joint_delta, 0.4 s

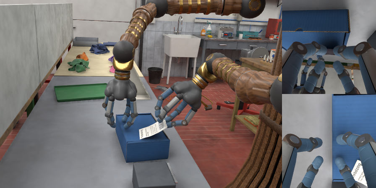R joints 13 89 -114 82 90 -65 -71, 720 34 110, 4 0 -100, -77 64 -3, 53, tips 0 -34 179, 39 -3 182, -2 38 182, -33 0 179. L joints 50 68 -118 139 16 -90 53, 552 103 150, 62 -4 -79, -58 65 -49, 34, tips 0 27 178, 25 5 177, 0 -27 179, -27 0 179. Torso joints 412. Base. Camera 782 987 558, -14 -93 -33, -99 13 6

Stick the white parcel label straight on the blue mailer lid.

R504488496513503495507497t500500500i495502497m502496497r500500500 L598566572530681590425523t500518501i523495503m500491500r491500500 B500500500
